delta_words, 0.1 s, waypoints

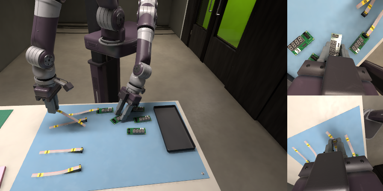R -335 475 522, -6 100 0, 6 0 100, 16. L -68 537 568, -38 85 -35, -68 0 74, 35. Camera 556, 4 59 80, 100 -7 0

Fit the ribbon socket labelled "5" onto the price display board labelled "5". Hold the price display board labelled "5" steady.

R right 10 up 40 away 1 ccw 3 tipright 2 close 16 L right 0 cw 1 close 9
